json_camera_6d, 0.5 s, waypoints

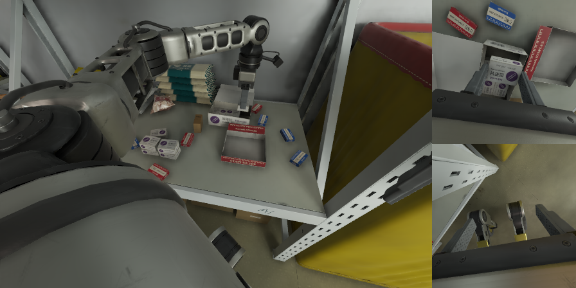R 271 95 176, 0 70 72, 69 52 -51, 110. L 101 -156 580, -1 70 71, -22 69 -69, 55. Base. Head 47 46. Camera 920, 0 -70 -72
{"right": {"position": [0.271, 0.095, 0.176], "rotation": [0.727, -0.492, 0.478, 0.687, 0.521, -0.508], "gripper": 0.110}, "left": {"position": [0.101, -0.156, 0.580], "rotation": [0.975, 0.161, -0.152, -0.222, 0.692, -0.687], "gripper": 0.055}, "base": [0.000, 0.000, 0.000], "head": [0.814, 0.799]}

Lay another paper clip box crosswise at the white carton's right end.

{"right": {"position": [0.271, 0.095, 0.176], "rotation": [0.727, -0.492, 0.479, 0.687, 0.521, -0.507], "gripper": 0.110}, "left": {"position": [0.105, -0.156, 0.581], "rotation": [0.971, 0.176, -0.165, -0.241, 0.696, -0.677], "gripper": 0.052}, "base": [0.000, 0.000, 0.000], "head": [0.813, 0.799]}
